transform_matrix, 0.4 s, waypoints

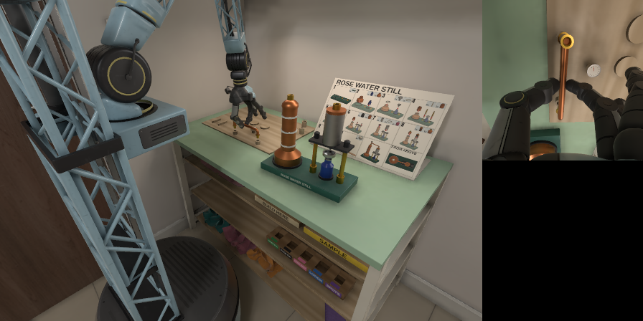R 575 42 838, 5 -1 -100, 99 -8 6, 7, tips 0 -16 176, 30 106 171, 0 14 178, -30 106 171. Base. Camera -203 -708 1285, 60 61 -52, 69 -73 -5
matrix: 0.085 0.995 0.055 0.575 0.996 -0.084 -0.007 0.042 -0.003 0.055 -0.998 0.838; gripper: 0.007; thumb: 0.000 -0.016 0.176; index: 0.030 0.106 0.171; middle: 0.000 0.014 0.178; ring: -0.030 0.106 0.171
base: 0.000 0.000 0.000

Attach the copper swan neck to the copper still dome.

matrix: 0.084 0.995 0.054 0.576 0.996 -0.084 -0.007 0.042 -0.002 0.054 -0.999 0.842; gripper: 0.000; thumb: 0.000 -0.011 0.174; index: 0.030 0.101 0.173; middle: 0.000 0.007 0.175; ring: -0.030 0.100 0.174
